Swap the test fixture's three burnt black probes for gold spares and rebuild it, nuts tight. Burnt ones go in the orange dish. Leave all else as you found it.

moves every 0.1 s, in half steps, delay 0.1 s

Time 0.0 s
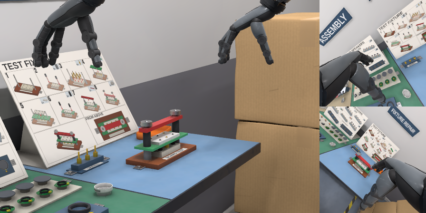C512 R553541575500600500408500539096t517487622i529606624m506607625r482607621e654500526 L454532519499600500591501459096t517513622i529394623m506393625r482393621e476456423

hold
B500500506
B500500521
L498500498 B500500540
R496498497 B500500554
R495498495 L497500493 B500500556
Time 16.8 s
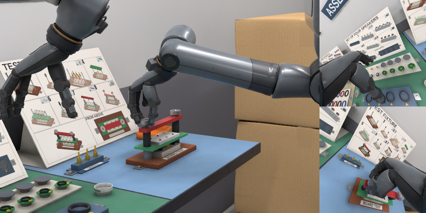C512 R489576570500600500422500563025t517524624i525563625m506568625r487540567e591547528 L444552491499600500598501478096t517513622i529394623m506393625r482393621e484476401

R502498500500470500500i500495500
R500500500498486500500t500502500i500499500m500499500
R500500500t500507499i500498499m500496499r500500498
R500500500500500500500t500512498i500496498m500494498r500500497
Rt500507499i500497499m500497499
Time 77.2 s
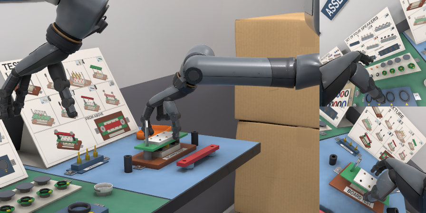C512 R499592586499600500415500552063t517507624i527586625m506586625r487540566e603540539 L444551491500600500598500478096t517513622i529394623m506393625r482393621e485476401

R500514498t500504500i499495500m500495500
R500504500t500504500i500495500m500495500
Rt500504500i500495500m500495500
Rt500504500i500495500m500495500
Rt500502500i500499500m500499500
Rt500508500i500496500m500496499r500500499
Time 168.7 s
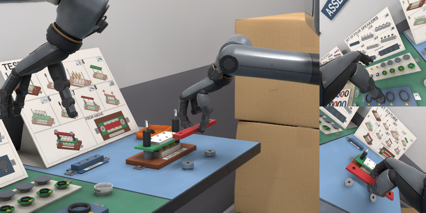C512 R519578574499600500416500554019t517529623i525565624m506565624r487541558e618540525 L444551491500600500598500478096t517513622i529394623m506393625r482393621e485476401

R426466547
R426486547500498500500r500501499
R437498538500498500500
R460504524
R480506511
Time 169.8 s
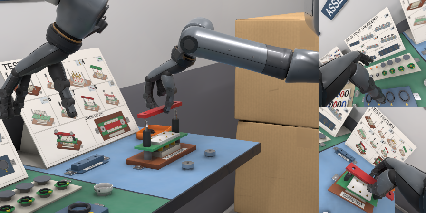C512 R499573586500600500415500552019t517529623i525565624m506565624r486543556e600542538 L444551491500600500598500478096t517513622i529394623m506393625r482393621e485476401

R504508501499498504500
R502508498500498502500
R500506498500498500500
R498504500
R500504500
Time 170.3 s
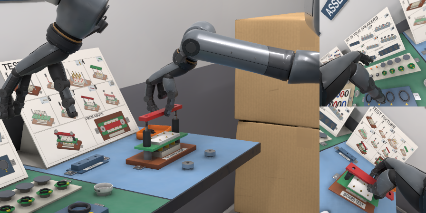C512 R499575586498600499414499551019t517529623i525565624m506565624r486543556e601542538 L444551491500600500598500478096t517513622i529394623m506393625r482393621e485476401

R500506500
R500510498
R500508498
R502504500
hold
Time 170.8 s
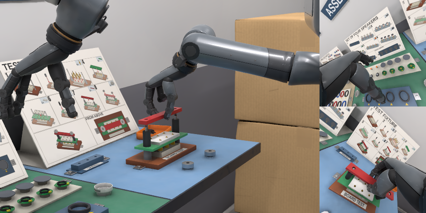C512 R499577586499600499414499551019t517529623i525565624m506565624r486543556e601542537 L444551491500600500598500478096t517513622i529394623m506393625r482393621e485476401

hold
R500508500
R500518498
R500522498
R500520500
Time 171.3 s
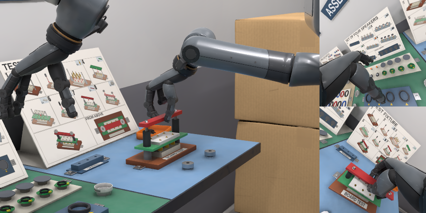C512 R499580586498600499414499551019t517529623i525565624m506565624r486543556e601543536 L444551491500600500598500478096t517513622i529394623m506393625r482393621e485476401

R500512500
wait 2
Rt501507498i500496499m500497499
Rt500499500i500499500m500499500
Ri500501500m500501500
Rt500499500i500502500m500502500
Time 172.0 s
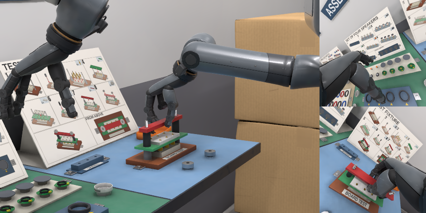C512 R499582586498600499414499551022t516527623i525566625m506566624r486543556e601543536 L444551491500600500598500478096t517513622i529394623m506393625r482393621e485476401

Rt500499500i500503500m500503500
Rt500498500
hold
Rr500499502
R500494500t500499500r500498506
R500486500r500497507
R500478500t500499500r500498506
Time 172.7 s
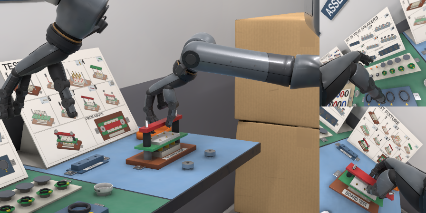C512 R499581586499600499414499551026t516526623i525568625m506568624r487540561e601543536 L444551491500600500598500478096t517513622i529394623m506393625r482393621e485476401

R500472500r500500505
R505476493m500501500
R513486480i500501500
R525494457t500494500i501506500m500506500r500500501
R541498436500502498500t500492500i501507500m500507500
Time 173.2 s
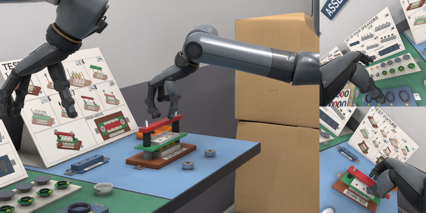C512 R502576581498600499414499551029t516524623i526570625m506570624r487540566e604543534 L444552491500600500598500478096t517513622i529394623m506393625r482393621e485476401

R549506421
R552516417500500498500
R544536426i500501500
R533560449
R519566471
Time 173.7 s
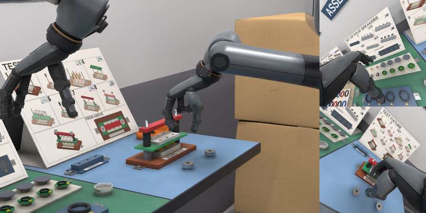C512 R514584562499600500414499552042t516517623i526576625m506576624r487540566e618541518 L444551490500600500598500478096t517513622i529394623m506393625r482393621e485476401

R508552487500500498500e506498487
R501532496e500498498
R500514500
hold
hold
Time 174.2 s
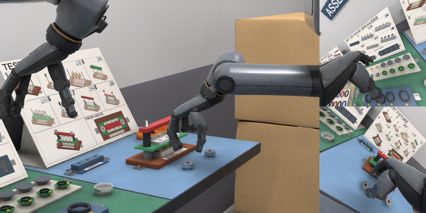C512 R515592560500600500414500552042t516517623i526576625m506576624r487540566e619541516 L444551491500600500598500478096t517513622i529394623m506393625r482393621e485476401

hold
R498520500
R498542500t501503500i500497500m500497500e499502508
R498550500t501505500i500495500m500495500e499502508
R500544500e496502499
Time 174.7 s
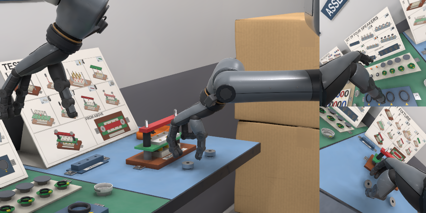C512 R515599560500600500414500552038t517519623i526573625m506574624r487540566e619541517 L444552491500600500598500478096t517513622i529394623m506393625r482393621e485476401

R500526500498502502500t500504500i500495500m500495500
Rt500503500i500495500m500495500
R500500498500500500500t500503500i500495500m500495500
Rt500503500i500495500m500495500
R500500500t500503500i500495500m500495500
